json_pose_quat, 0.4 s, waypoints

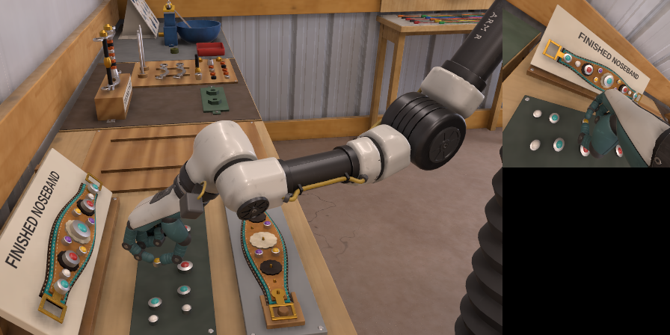R 579 -371 31, 3 -2 -100, 76 -65 3, 2, tips 17 33 107, 18 57 108, 6 44 64, -10 42 57, -22 41 51. Base. Camera 749 207 498, -45 -77 -46, -86 51 0
{"arm": {"position": [0.579, -0.371, 0.031], "rotation": [0.014, 0.908, 0.418, 0.007], "gripper": 0.002, "thumb": [0.017, 0.033, 0.107], "index": [0.018, 0.057, 0.108], "middle": [0.006, 0.044, 0.064], "ring": [-0.010, 0.042, 0.057], "little": [-0.022, 0.041, 0.051]}, "base": [0.000, 0.000, 0.000]}

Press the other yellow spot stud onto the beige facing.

{"arm": {"position": [0.495, -0.383, 0.039], "rotation": [0.014, 0.930, 0.368, 0.007], "gripper": 0.000, "thumb": [0.018, 0.041, 0.103], "index": [0.020, 0.049, 0.103], "middle": [0.006, 0.045, 0.062], "ring": [-0.011, 0.043, 0.056], "little": [-0.021, 0.041, 0.051]}}
